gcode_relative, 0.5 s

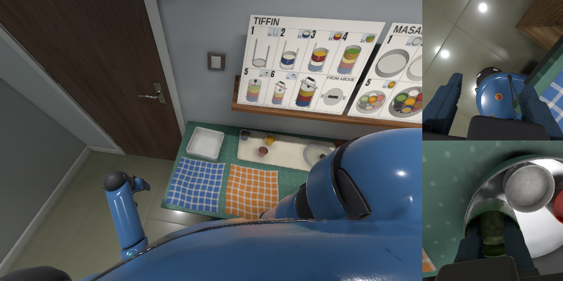R 122 -553 84, 0 0 -100, -43 -90 0, 27. L 398 255 105, 15 0 -99, 0 -100 0, 70. Base. Camera 98 -20 852, 53 -16 -83, -28 -96 0

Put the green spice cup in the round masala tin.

T1 G91 G1 X-0.1 Y0.3 Z-35.7 A0.0 B0.0 C0.0 S30.5
